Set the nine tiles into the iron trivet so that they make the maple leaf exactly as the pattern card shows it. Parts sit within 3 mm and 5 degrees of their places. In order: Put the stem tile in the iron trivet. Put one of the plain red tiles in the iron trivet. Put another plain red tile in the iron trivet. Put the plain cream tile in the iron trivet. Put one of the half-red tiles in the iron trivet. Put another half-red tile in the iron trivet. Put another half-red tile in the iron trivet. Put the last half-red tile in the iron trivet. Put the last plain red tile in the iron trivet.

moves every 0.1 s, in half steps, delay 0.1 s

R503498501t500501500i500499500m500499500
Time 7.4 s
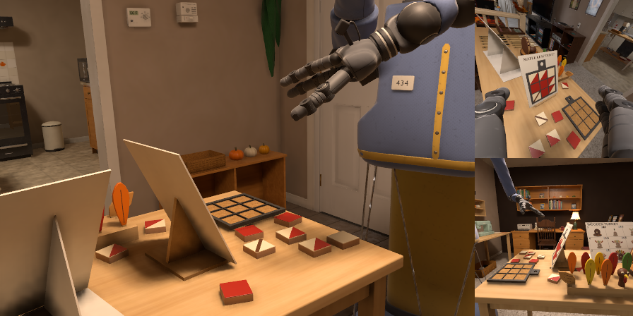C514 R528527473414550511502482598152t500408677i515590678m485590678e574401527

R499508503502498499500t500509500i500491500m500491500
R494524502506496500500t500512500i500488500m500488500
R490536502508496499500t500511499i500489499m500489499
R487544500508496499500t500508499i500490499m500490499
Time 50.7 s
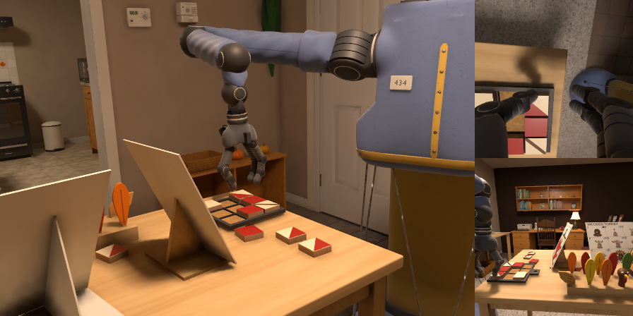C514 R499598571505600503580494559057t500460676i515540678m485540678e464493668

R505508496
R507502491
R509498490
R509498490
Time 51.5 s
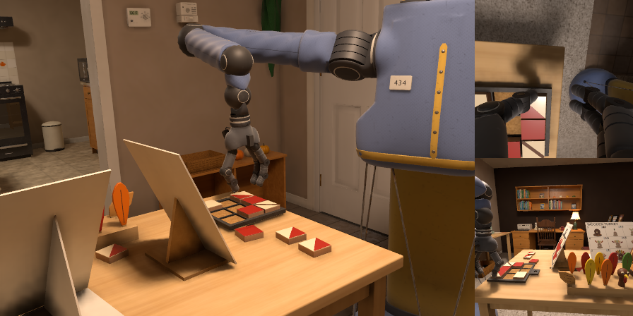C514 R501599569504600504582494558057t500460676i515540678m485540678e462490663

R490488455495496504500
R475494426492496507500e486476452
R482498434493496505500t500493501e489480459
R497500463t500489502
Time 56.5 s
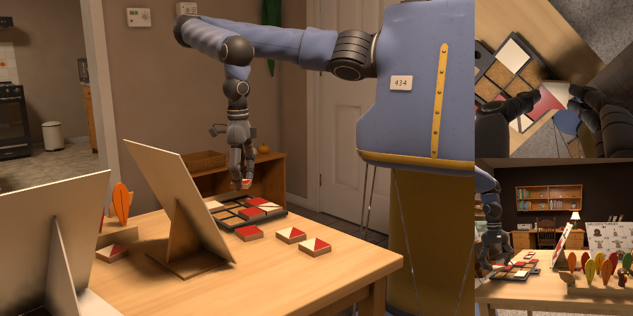C514 R498592556501600501538499592046t500466676i515534678m485534678e460482651

R515518488501578502500e494504483
R509526495500566500500e497514492
R506526498500550500500
R503514501500526500500
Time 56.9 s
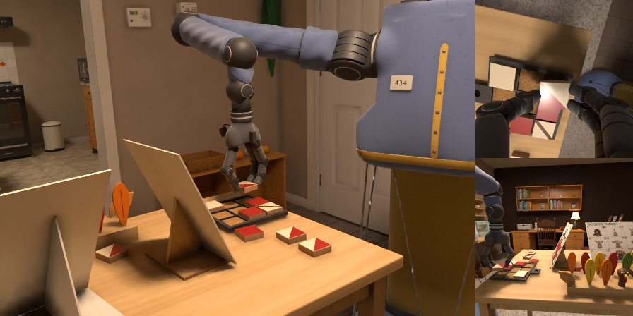C514 R500597554501600501581499558046t500466676i515534678m485534678e459482647

R503502501
hold
hold
R501504502498502501500
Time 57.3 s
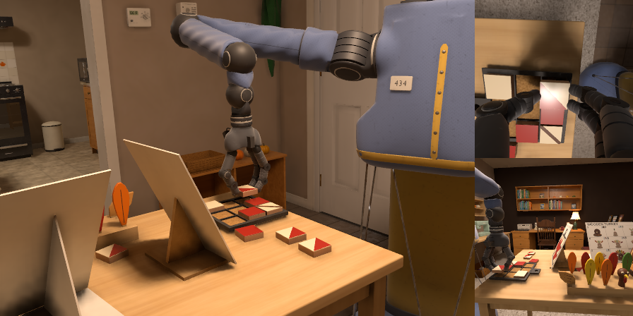C514 R500598554501600501583499555046t500466676i515534678m485534678e459483647

R499510503498504501500
R500512504
R501512502
R502510499
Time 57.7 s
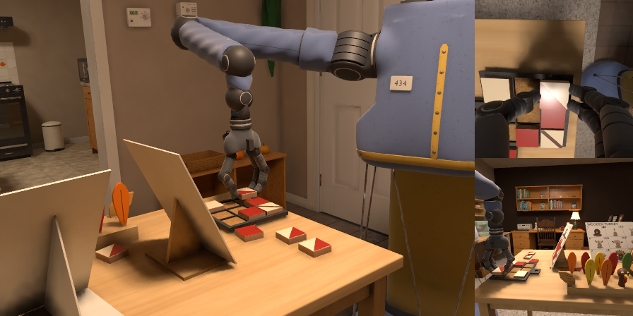C514 R499601554501600500584499554046t500466676i515534678m485534678e459485648

R504504499
R504500499
hold
hold
Rt500521494
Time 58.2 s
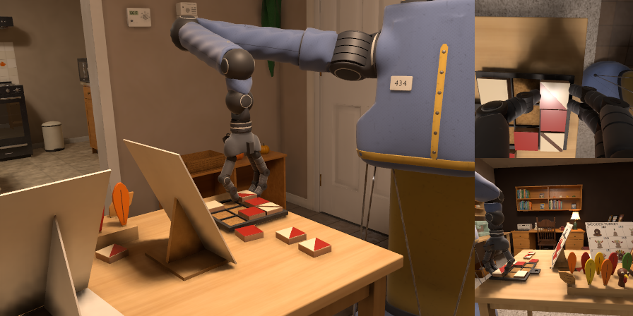C514 R500602554501600500584499554046t500466676i515534678m485534678e458485648

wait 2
R504498499
hold
R504500499t500516496i500486497m500486497
R504502500t500505499i500495499m500495499
R504502500t500499500i500501500m500501500
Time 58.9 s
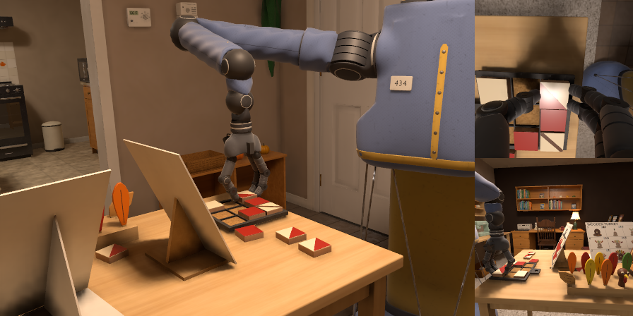C514 R500603554501600500584499554047t500465676i515534678m485534678e458485647

R503500501t500498500i500502500m500502500
Rt500498500i500504500m500504500
Rt500497500i500504500m500504500
Ri500504500
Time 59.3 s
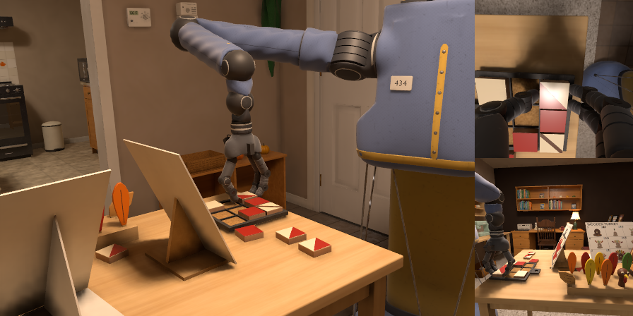C514 R500603554501600500584499554052t500462677i515537678m485538678e458486647

Ri500504500m500503500
Rm500502500
R502496499t500496500i500506501m500503500
R502476499i500503500
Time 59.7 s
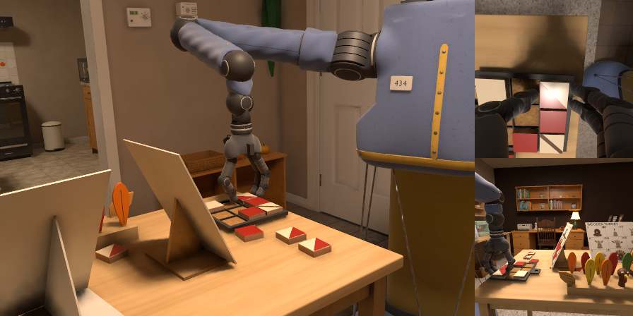C514 R500603554501600500584499554058t500460677i515541678m485540678e458486647

R505456496
R514448475t500498500e502468478
R524454449e496454437
R534466424503502501500e490450404
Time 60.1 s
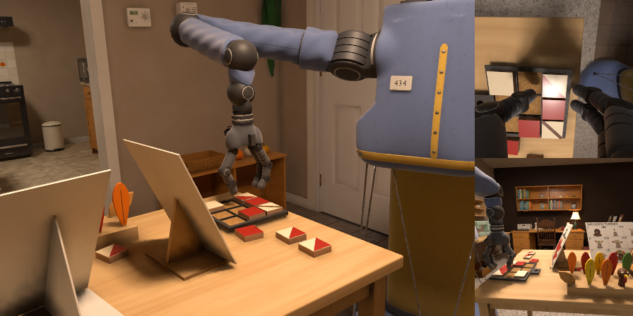C514 R502594549501600500584500554063t500457676i515543678m485542678e458479641

R538482411e490458391
R541490408e494468385
R539494409e498474392
R541496410e502480395
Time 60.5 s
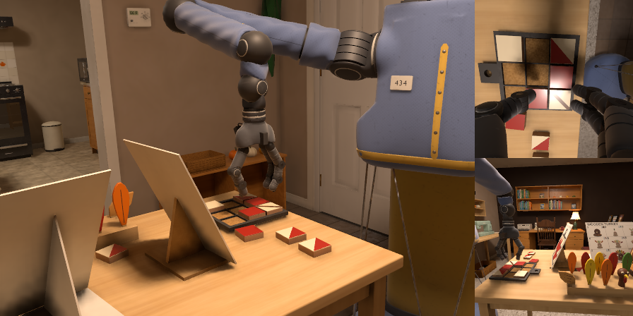C514 R510592530500600501585499553063t500456676i515543678m485542678e458470615

R541498410497502499500e507484397
R541500408e511488398
R539502409e516494398
R539504409e517498402
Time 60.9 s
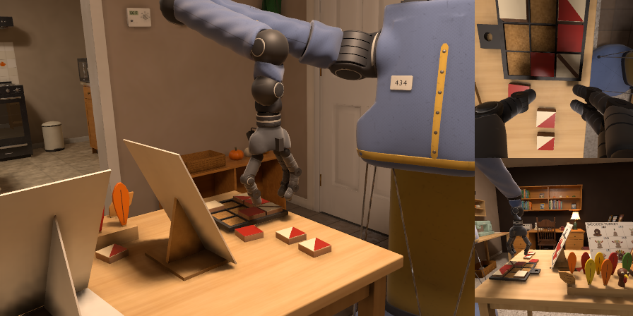C514 R518592510500600501585499552063t500456676i515543678m485542678e461466591

R540508411
R536516423498502501500
R529524440
R515528467
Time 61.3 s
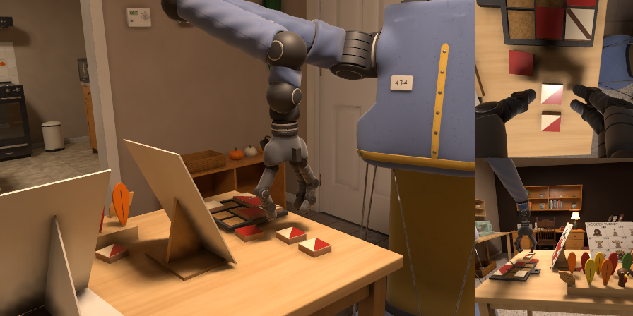C514 R525596494500600501586499551063t500456676i515543678m485542678e465467572

R505526490
R501516502
hold
R503498501500500500500
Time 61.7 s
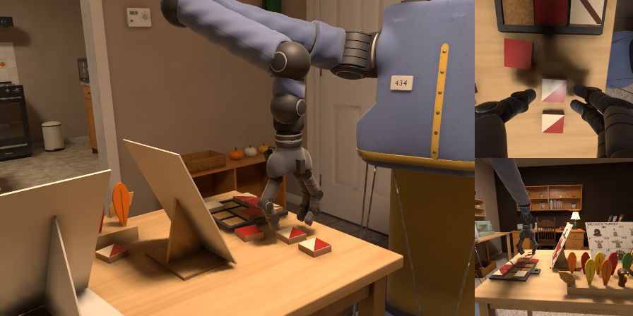C514 R526600493500600500586500551063t500456676i515543678m485542678e465470570

hold
hold
R504506499
R505516496500502500500e498510494
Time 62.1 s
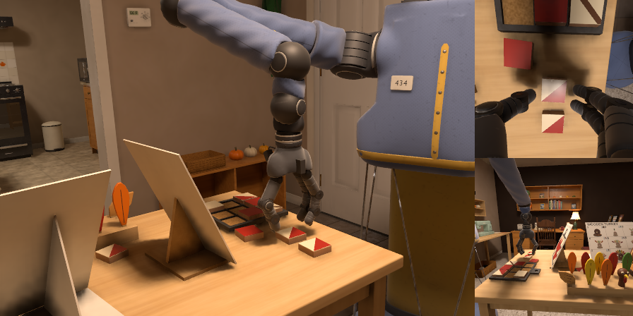C514 R526600493500600500586499551063t500456676i515543678m485542678e465470569

R503524497e499514492
R502524499t500504500i500496500m500496500
R503518501t500511500i500488500m500489500
R503510501t500506499i500495500m500496500
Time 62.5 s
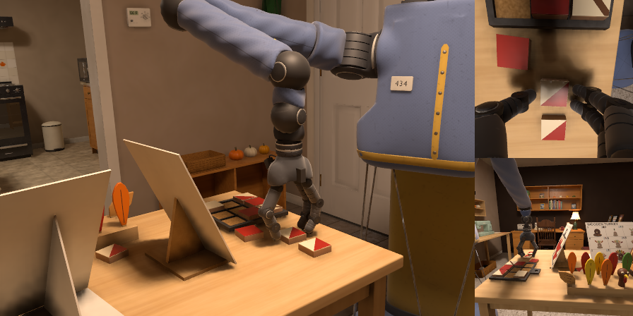C514 R526606492501600501586499551056t500460677i515539678m485538678e465473567

Rt500502500m500498500
Rt500503500i500498500m500498500
Rt500514497i500489498m500489498
Rt500524493i500482496m500482496
Rt500527490i500479494m500479494
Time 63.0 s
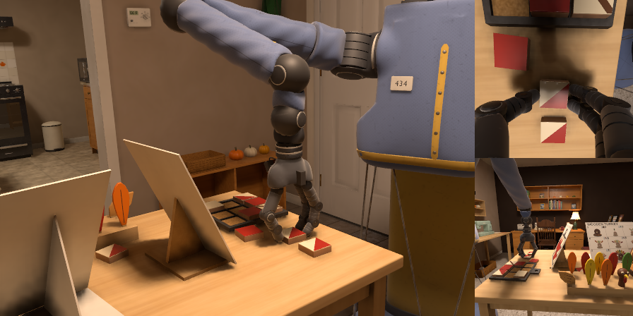C514 R526606492501600501586499551046t500465676i515534678m485534678e465473567

Rt500526491
R503494501
R502476499t500525492
R501456502500504500500i500480495
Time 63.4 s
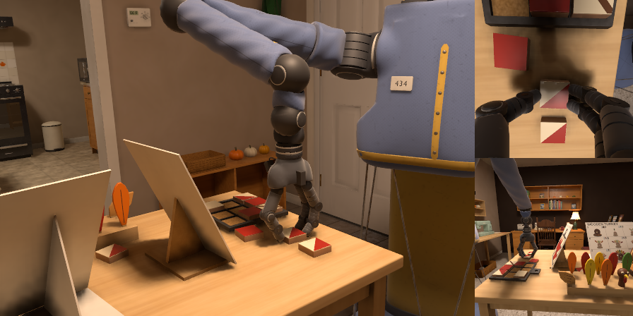C514 R526606492501600501586499551046t500466676i515534678m485534678e465473568

R492442518500520500500
R478440538500540500500e488474566
R462454559500552500500e480486590
R450470574502554499500e477500605
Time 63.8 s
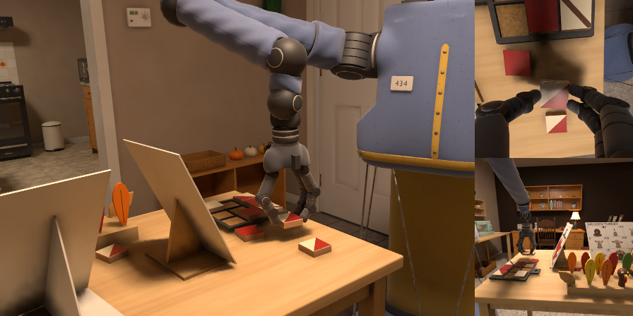C514 R522595497501600500594499533046t500466676i515534678m485534678e462467581

R445486582502554499500e476514613
R445490582503554501500t500524493m500480495
R447492581503554501500
R449494581501552502500
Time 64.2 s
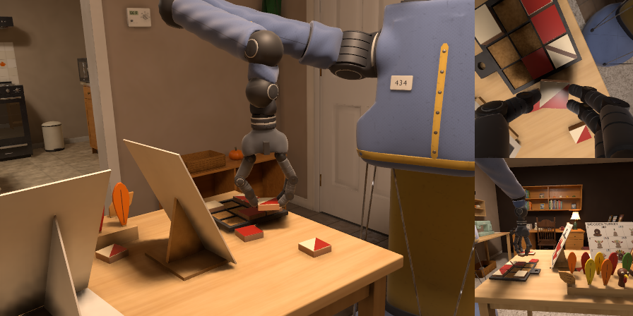C514 R509592516501600500599499489046t500466676i515534678m485534678e458471605

R447496581501552502500i500481495e493524620
R448498583503554501500t500523492m500481495
R445498582503554501500t500523493
R446502580503552501500i500482495
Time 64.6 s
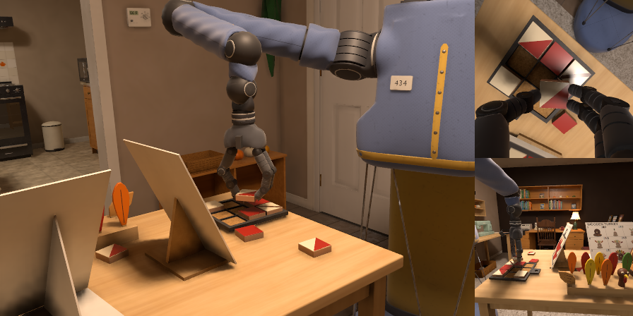C514 R497592534501600499588499452046t500466676i515534678m485534678e457477630

R452508573503552501500e509538599
R463514561501552502500e511534581
R478520534501550502500e506526545
R494524513503542501500
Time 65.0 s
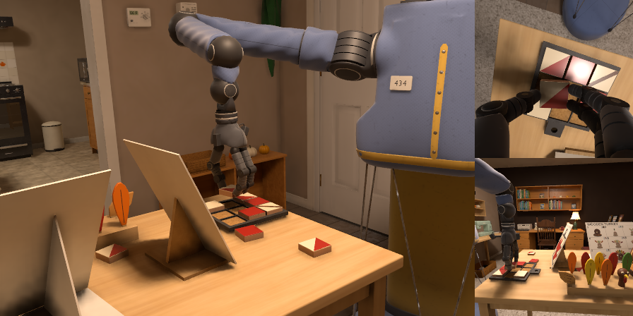C514 R489595546501600499567498426046t500466676i515534678m485534678e458484646

R502514499503524501500
R503502497501510502500
R502496499
hold
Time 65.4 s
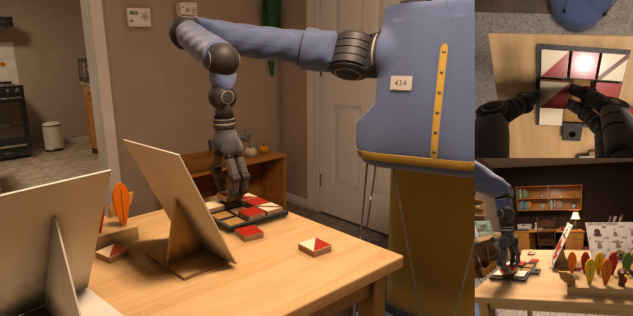C514 R488598546500600500554499416046t500466676i515534678m485534678e458484645

hold
R501500502
R499506503
R499512503
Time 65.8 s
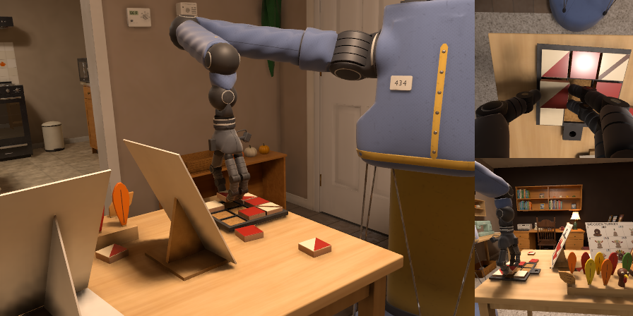C514 R488598546500600500554499416046t500466676i515534678m485534678e458485646

R501516502
R503512501
R503508501t500517495i500486497m500486497
R502506499t500506499i500495499m500495499
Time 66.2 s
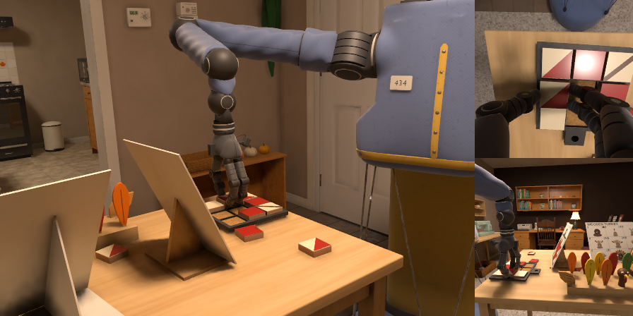C514 R488602547500600500555500416046t500466676i515534678m485534678e458486645

R502504499t500499500i500501500m500501500
R504502500t500498500i500502500m500502500
Rt500497500i500503500m500503500
Rt500497500i500503500m500503500
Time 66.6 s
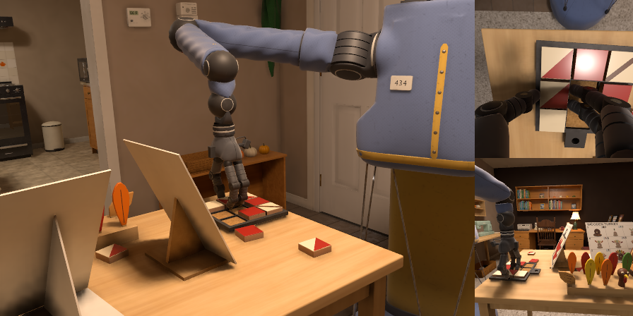C514 R488603547500600500555500416051t500463676i515537678m485537678e457487645

R502496499
Rt500498500i500501500
Rt500498500
R503494501t500495500i500504500m500504500
R503476501
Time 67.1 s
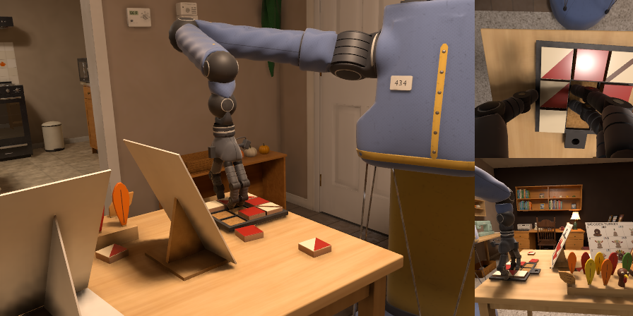C514 R488603547500600500555499416057t500459676i515539678m485539678e457487645

R499454498
R485436488e506478511
R468428478500502500500e506470504
R450424463500520500500e505468490
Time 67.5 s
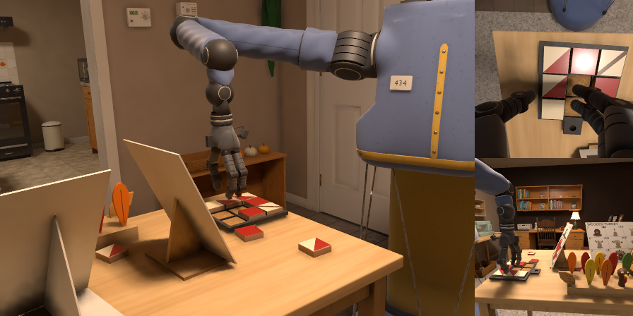C514 R484591544500600499554499416063t500456676i515542678m485542678e459482647

R437424455500538500500e503470480
R430428449502548499500e503454469
R425428447500550500500e508442463
R425432447501550502500e506450457
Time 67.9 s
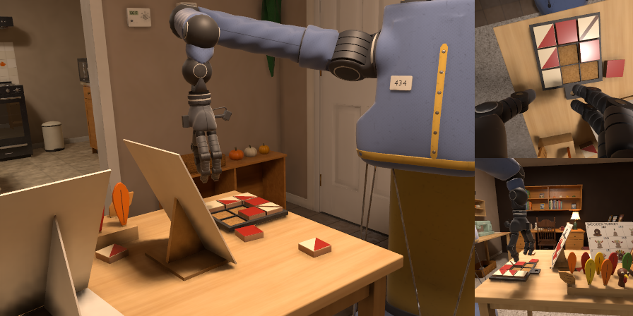C514 R470576534501600499526499403063t500456676i515542678m485542678e460472641

R425436447501550502500e507448455
R424442443501550502500e509444443
R420446440501550502500e508452440
R418454439501550502500e503470433
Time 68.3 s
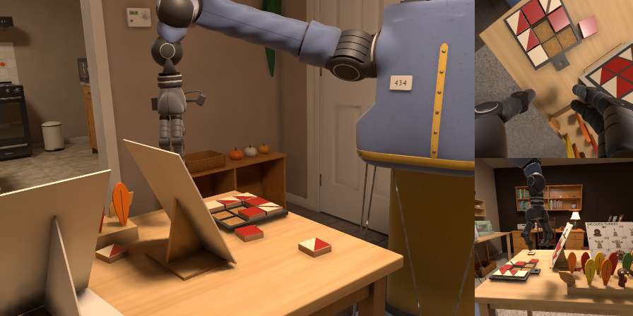C514 R453564522501600499489499401063t500456676i515542678m485542678e462461629

R416462435499550503500e500482430
R417476432499548503500e497494422
R421488429501548502500e497500412
R425506423501546504500e496510403
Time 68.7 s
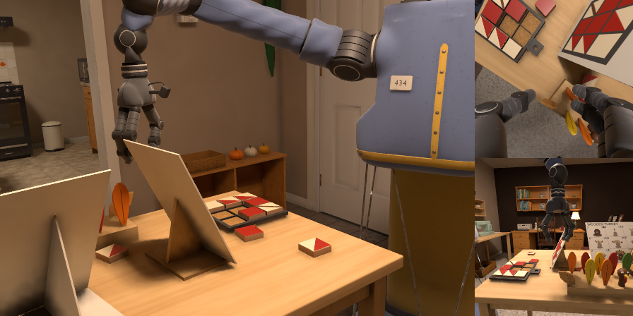C514 R433559506501600500451500413063t500456676i515542678m485542678e462458612

R433526418500542504500e497520399
R446548418499526503500e497530399
R459562419e498538403
R472574423e498546407
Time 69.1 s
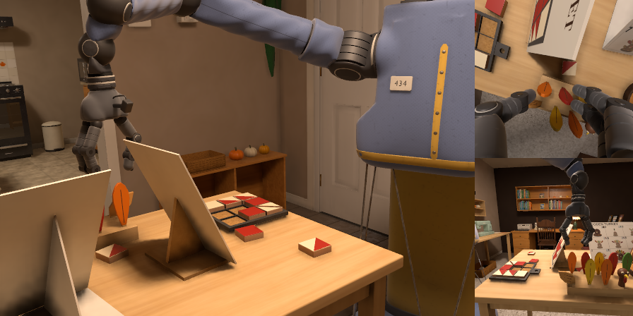C514 R423568490501600500437501422063t500456676i515542678m485542678e462462591

R481584430e499554415
R491592441e496564431
R502598454e491574448
R517590477
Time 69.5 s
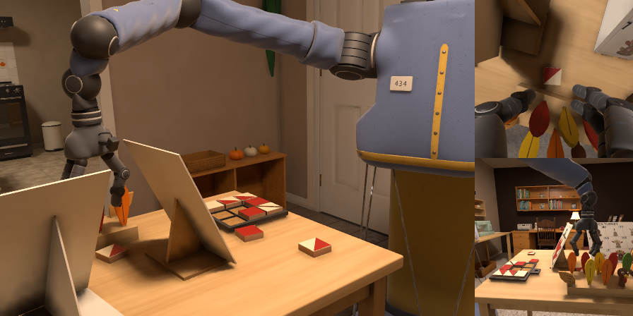C514 R420586477501600500437501422064t500456676i515542678m485542678e462473575

R526576497
R526552507
R520534508499500503500
R511516502
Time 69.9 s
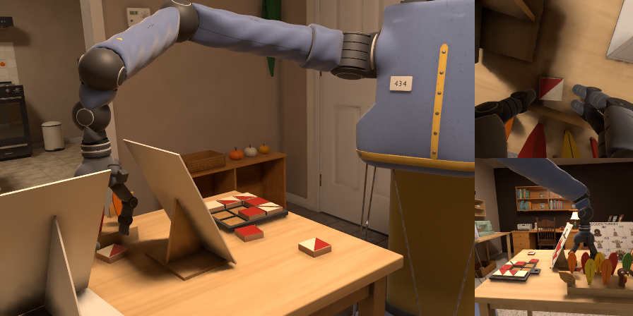C514 R424599477499600500438499422064t500456676i515542678m485542678e460480576

hold
hold
R503496501
hold
hold
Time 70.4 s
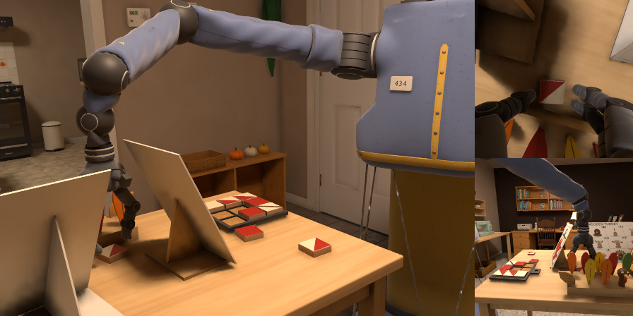C514 R424600477499600499438499422064t500456676i515542678m485542678e460481577

R502504506
R499512509
R499522509
R501524504t500504500i500496500m500496500
